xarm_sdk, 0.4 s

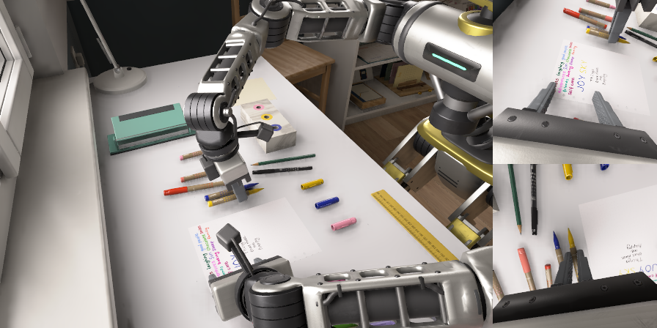R 503 -73 27, -23 2 -97, 4 100 1, 11. L 579 91 16, -3 -72 -69, -100 4 0, 70. Base. Camera 688 410 536, -30 -71 -64, -91 41 -3
right.set_servo_cartesian([503.1, -72.5, 26.5, 179.6, -13.2, 177.8])
right.set_gripper_position(81)
left.set_servo_cartesian([578.9, 91.3, 16.3, -179.9, -46.1, -92.2])
left.set_gripper_position(541)
base.move(0.0, 0.0, 0.0)

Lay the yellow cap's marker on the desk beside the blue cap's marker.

right.set_servo_cartesian([501.7, -73.9, 14.8, 179.9, -14.6, 177.4])
right.set_gripper_position(182)
left.set_servo_cartesian([578.7, 91.9, 13.3, -179.9, -45.7, -92.4])
base.move(0.1, 0.0, 0.0)
